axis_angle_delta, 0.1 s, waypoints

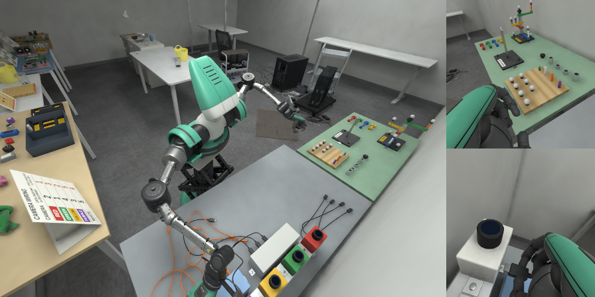R 561 -624 967, 32 -12 -94, -35 -94 0, 5, tips 18 32 107, 19 60 109, 6 45 62, -10 43 56, -22 42 51. L 441 470 990, 44 -20 -88, -42 -91 0, 14, tips 17 -27 107, 17 -68 108, 6 -43 74, -10 -40 66, -21 -39 59. Base. Camera 626 -652 1748, -44 59 -68, 79 61 2

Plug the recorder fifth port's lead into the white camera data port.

right position: 0.2 -0.1 0.1; rotation: -0.62 -0.78 -0.02 0.4; gripper: 0.0; thumb: 0.1 0.8 -0.4; index: 0.1 -0.9 -0.5; middle: 0.0 0.0 0.0; ring: 0.0 0.0 0.0; little: 0.1 -0.1 0.1
left position: -0.1 0.0 0.0; gripper: 1.4; thumb: -0.1 0.0 -0.1; index: 0.0 0.0 0.0; middle: 0.0 -0.1 -0.1; ring: 0.0 0.0 0.0; little: 0.0 0.0 0.0
base: 0.0 0.0 0.0
